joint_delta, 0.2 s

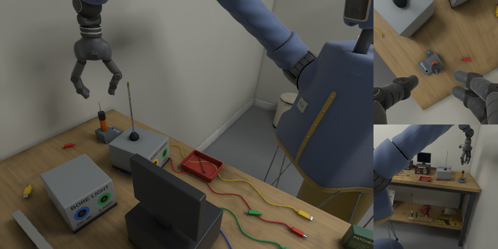R joints 132 11 -129 72 -74 44 133, 912 -88 209, 6 1 -100, 98 19 6, 59, tips 0 -42 176, 15 40 178, -15 40 178. Torso joints 467. Base. Camera 715 666 552, -13 -83 -55, -99 13 3

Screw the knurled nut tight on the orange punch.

R539502471512506536493501t500499500i500501500m500501500 T499 B500500500
